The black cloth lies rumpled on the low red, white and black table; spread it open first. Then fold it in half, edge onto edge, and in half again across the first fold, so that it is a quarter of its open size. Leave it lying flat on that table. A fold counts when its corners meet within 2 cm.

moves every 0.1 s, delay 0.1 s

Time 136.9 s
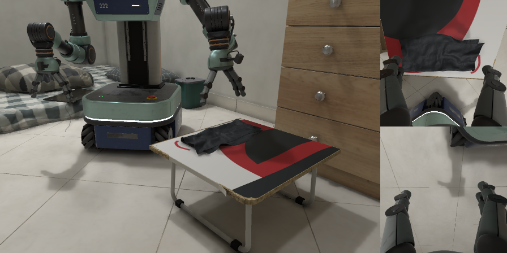C519 R361564523500600500599500489126t500425646i512574647m488574647e369532598 L523552468510599489424501435126t500584640i512417642m488417642e530515550

Lt500499500
Lt500501499
Lt500501499
Lt500499501
Lt500497502
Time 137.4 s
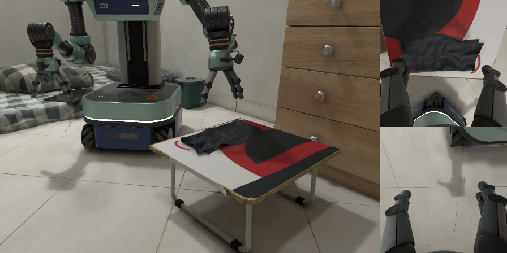C519 R361564523500600500599500489126t500425646i512574647m488574647e369532598 L523552468510599489424501435126t500583641i512426647m488426647e530515550

Lt500496502
L500501499
L502515489502499501500
L504529479505499503500t500498500
L504537473506498503500t500498501
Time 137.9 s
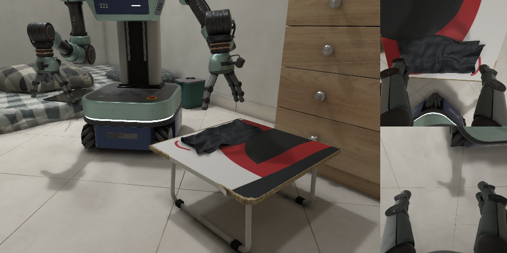C519 R361564523500600500599500489126t500425646i512574647m488574647e369532598 L524559464508599493425502434126t500579643i512426647m488426647e525516545

L505538473506498503500t500497501
L504537476505498503500t500496501
L504534481504498502500t500497501
L502528489t500497501
L500522496t500497501
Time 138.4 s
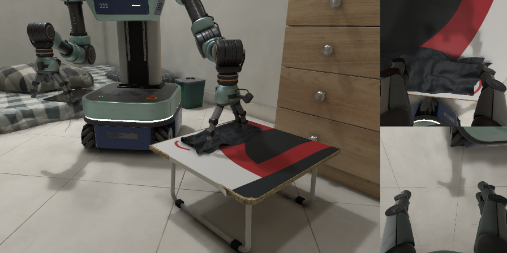C519 R361564523500600500599500489126t500425646i512574647m488574647e369532598 L525578453503600503427504432126t500575644i512426647m488426647e514513530

L500516500t500497500
L500511501
L500506500t500497500
Lt500495501
Lt500494501
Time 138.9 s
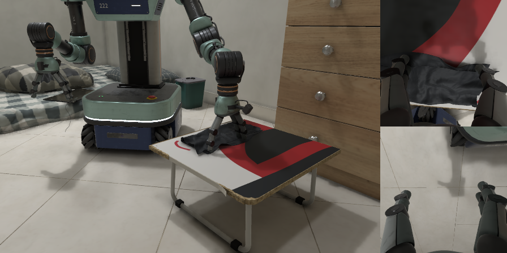C519 R361564523500600500599500489126t500425646i512574647m488574647e369532598 L525582452503600501427503432126t500571644i512426647m488426647e513514530

Lt500494501
Lt500500502
Lt500502502
hold
Lt500504500
L500503502
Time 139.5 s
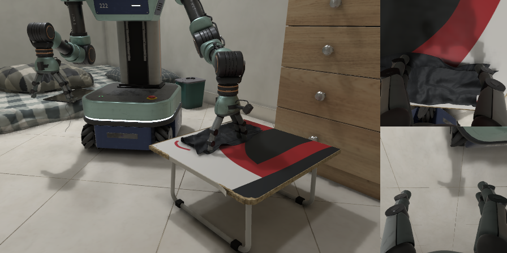C519 R361564523500600500599500489126t500425646i512574647m488574647e369532598 L526582452503600500427502432126t500574645i512426647m488426647e513514530

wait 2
Lt500500501
Lt500499502
Lt500498502
hold
Lt500499500
hold
Lt500504498
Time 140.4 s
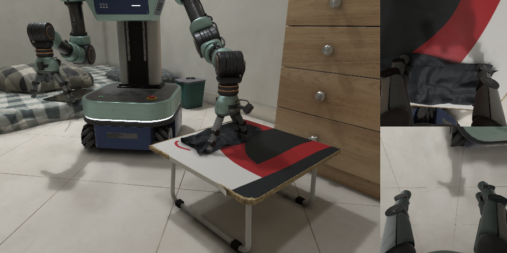C519 R361564523500600500599500489126t500425646i512574647m488574647e369532597 L526582452502600500427502432126t500576646i512426647m488426647e513514530

Lt500503498
hold
hold
hold
hold
hold
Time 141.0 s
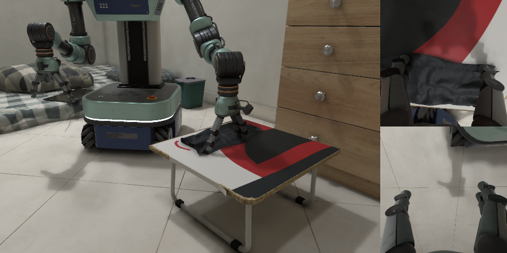C519 R361564523500600500599500489126t500425646i512574647m488574647e369532597 L526583452503600501427503432126t500579643i512426647m488426647e513514530

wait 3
L499487502
L499475502
L500478501
L500491501
hold
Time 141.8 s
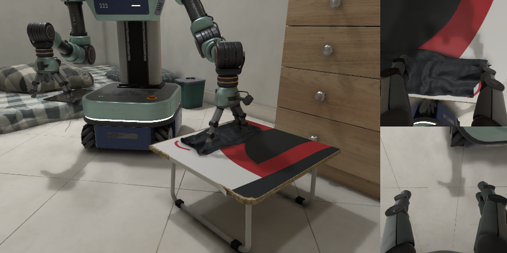C519 R361564523500600500599500489126t500425646i512574647m488574647e369532598 L525576453504600502427504432126t500579643i512426647m488426647e514514531

hold
hold
L496498500500508500500t500492502i500504500m500505500
L491497500500516500500t500484502i500512500m500512500
L489496500500519500500t500485502i500512500
L489497500500520501500t500489500i500511499m500510499
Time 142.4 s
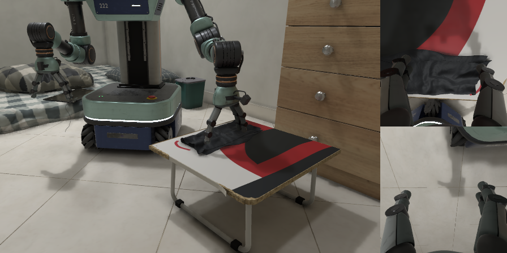C519 R361564523500600500599500489126t500425646i512574647m488574647e369532598 L524575453504600501420504440123t500572645i512431647m488431647e514514531

L489497500500520501500t500493500i500511500m500510500
L490497500500519500500t500494500i500512500m500511500
L490496500500519500500t500494500i500512500m500512500
L490496500500519500500t500494500i500505500m500511500
L489497500500519501500t500493500i500505500m500504500
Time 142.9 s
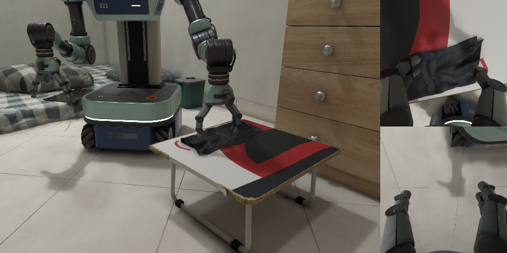C519 R361564523500600500599500489126t500425646i512574647m488574647e369532598 L518574453503600500403503476088t500556646i512451647m488450647e511516532

L489497500500519501500t500492500i500504500m500504500
L490497500500519500500t500496500i500501500m500501500
L490497500500519500500t500496500i500506500m500507500
L489497501500519500500t500500499i500501500m500501500
L489496500500519500500t500496500
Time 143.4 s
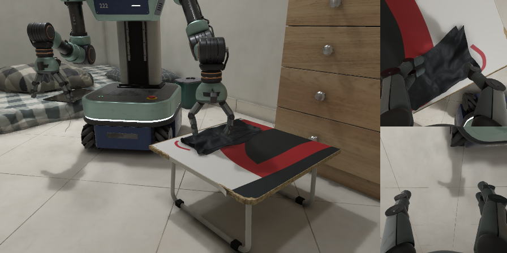C519 R361564523500600500599500489126t500425646i512574647m488574647e369532598 L512573452503600499401503511075t500549646i512456647m488457647e508517532

L490496500500519501500t500491500i500506500m500505500
L490497500500519501500t500497500i500499500m500499500
L490497500500519500500
L490497500500519500500
L489496500500519500500
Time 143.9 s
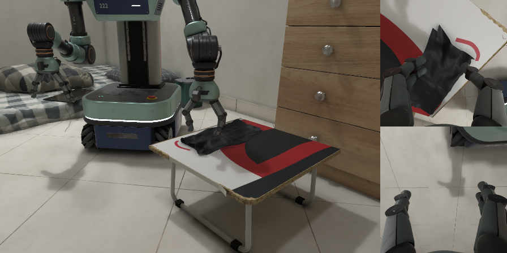C519 R361564523500600500599500489126t500425646i512574647m488574647e369532598 L507572452502600499411502545070t500544646i512457647m488457647e505518532

L489497500500519501500t500501500
L489500500500519501500
L491503500500518500500
L493508501500513500500
L496512501500507500500
